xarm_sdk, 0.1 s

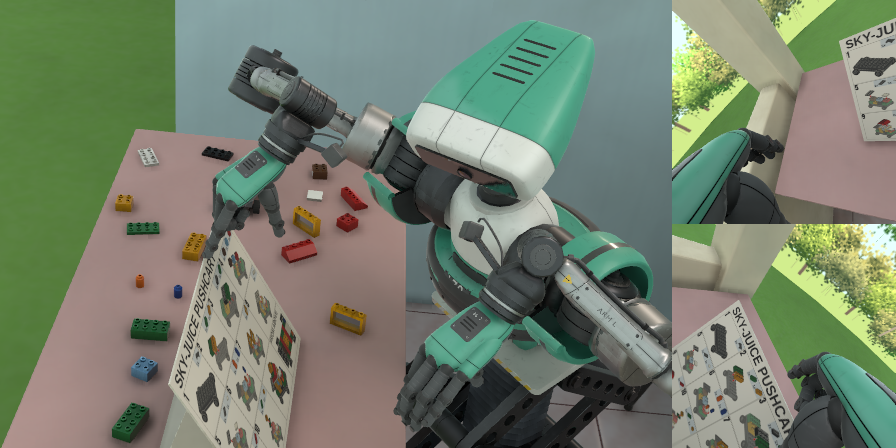R 483 -114 335, 0 0 -100, 100 0 0, 72, tips 15 -12 123, 15 105 124, 6 44 79, -10 40 70, -21 39 63. L 416 269 322, 0 0 -100, -100 0 0, 96, tips 15 12 123, 21 -106 124, 4 -106 125, -12 -107 122, -28 -104 102. Base. Camera 1135 985 1251, -49 -66 -57, -83 55 8
right.set_servo_cartesian([483.1, -113.7, 334.6, -179.9, 0.0, 89.9])
right.set_gripper_position(635)
right.move_thumb(15.2, -12.2, 123.0)
right.move_index(15.0, 105.4, 123.7)
right.move_middle(5.9, 43.5, 78.6)
right.move_ring(-9.9, 39.6, 69.7)
right.move_little(-21.4, 38.5, 62.7)
left.set_servo_cartesian([415.8, 269.1, 321.7, 180.0, 0.0, -90.0])
left.set_gripper_position(850)
left.move_thumb(15.1, 12.0, 123.1)
left.move_index(21.1, -105.7, 124.2)
left.move_middle(4.0, -106.2, 125.3)
left.move_ring(-12.5, -106.9, 121.5)
left.move_little(-28.1, -104.4, 102.2)
base.move(0.0, 0.0, 0.0)

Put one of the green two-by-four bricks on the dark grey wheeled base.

right.set_servo_cartesian([483.2, -113.8, 334.6, -179.9, 0.0, 89.9])
right.set_gripper_position(638)
right.move_thumb(14.9, -12.0, 123.1)
right.move_index(14.9, 105.7, 124.2)
right.move_middle(6.0, 43.7, 74.4)
right.move_ring(-9.9, 39.6, 67.8)
right.move_little(-21.1, 38.8, 60.9)
left.set_servo_cartesian([415.7, 269.0, 321.8, 180.0, 0.0, -90.0])
base.move(-0.1, -0.1, 0.0)
